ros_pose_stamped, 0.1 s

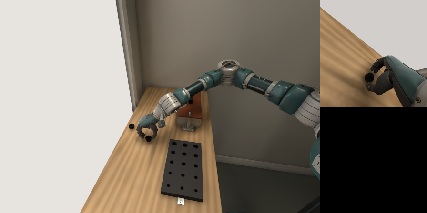R 646 -265 884, -1 0 -100, 99 -11 -1, 37, tips 15 20 124, 23 73 126, 6 72 126, -10 40 66, -22 39 59. Base. Camera 545 248 1439, 6 -81 -59, -100 -6 -1
pose: {position: {x: 0.6458, y: -0.2646, z: 0.8835}, orientation: {x: -0.746, y: -0.666, z: 0.003, w: 0.003}}
gripper: {position: 0.0375}
thumb: {thumb_x: 0.0149, thumb_y: 0.0200, thumb_z: 0.1244}
index: {index_x: 0.0233, index_y: 0.0729, index_z: 0.1257}
middle: {middle_x: 0.0062, middle_y: 0.0720, middle_z: 0.1257}
ring: {ring_x: -0.0103, ring_y: 0.0399, ring_z: 0.0660}
little: {little_x: -0.0217, little_y: 0.0394, little_z: 0.0593}
base: {forward: 0.0000, left: 0.0000, turn_left: 0.000}

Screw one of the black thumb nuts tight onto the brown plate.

pose: {position: {x: 0.6463, y: -0.2634, z: 0.8706}, orientation: {x: -0.746, y: -0.666, z: 0.003, w: 0.003}}
gripper: {position: 0.0286}
thumb: {thumb_x: 0.0149, thumb_y: 0.0240, thumb_z: 0.1244}
index: {index_x: 0.0233, index_y: 0.0669, index_z: 0.1257}
middle: {middle_x: 0.0063, middle_y: 0.0660, middle_z: 0.1257}
ring: {ring_x: -0.0103, ring_y: 0.0398, ring_z: 0.0661}
little: {little_x: -0.0209, little_y: 0.0389, little_z: 0.0594}
base: {forward: -0.0001, left: -0.0002, turn_left: 0.000}
